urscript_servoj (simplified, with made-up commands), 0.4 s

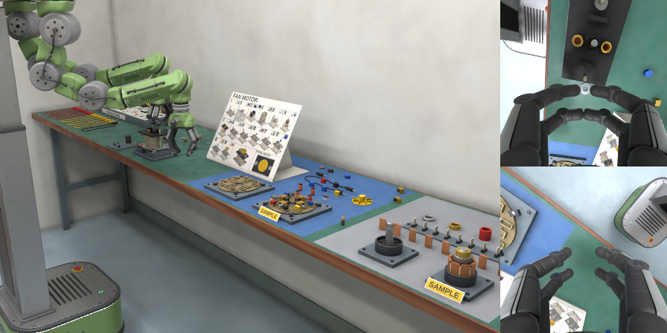R joints 37 -22 74 53 131 132 -33, 395 -441 108, -1 0 -100, -61 79 0, 34, tips 19 -25 147, 18 25 147, -18 25 147, -18 -25 147. L joints -42 21 42 42 49 -134 -78, 472 -159 143, -1 1 -100, 99 17 -1, 12, tips 18 16 132, 18 -12 131, -18 -7 128, -18 7 128. Torso joints 747. Base. Camera -586 -2053 641, 60 74 -30, 78 -63 -2
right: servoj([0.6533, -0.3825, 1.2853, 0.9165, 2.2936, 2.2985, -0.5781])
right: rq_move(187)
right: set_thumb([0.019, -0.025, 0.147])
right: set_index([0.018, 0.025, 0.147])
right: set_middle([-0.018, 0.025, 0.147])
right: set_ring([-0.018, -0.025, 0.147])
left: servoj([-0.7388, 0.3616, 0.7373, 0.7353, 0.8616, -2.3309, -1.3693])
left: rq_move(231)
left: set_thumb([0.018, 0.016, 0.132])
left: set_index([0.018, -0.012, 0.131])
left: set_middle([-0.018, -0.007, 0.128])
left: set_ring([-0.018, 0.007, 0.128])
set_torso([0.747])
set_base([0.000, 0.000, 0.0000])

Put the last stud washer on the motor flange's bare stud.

right: servoj([0.6538, -0.3816, 1.2797, 0.9062, 2.3105, 2.2733, -0.5618])
right: rq_move(186)
left: servoj([-0.7362, 0.3439, 0.7270, 0.7304, 0.8194, -2.2670, -1.4103])
left: rq_move(255)
left: set_thumb([0.018, 0.011, 0.129])
left: set_index([0.018, -0.006, 0.127])
left: set_middle([-0.018, -0.006, 0.128])
left: set_ring([-0.018, 0.007, 0.127])
set_torso([0.752])
set_base([0.000, 0.000, 0.0001])
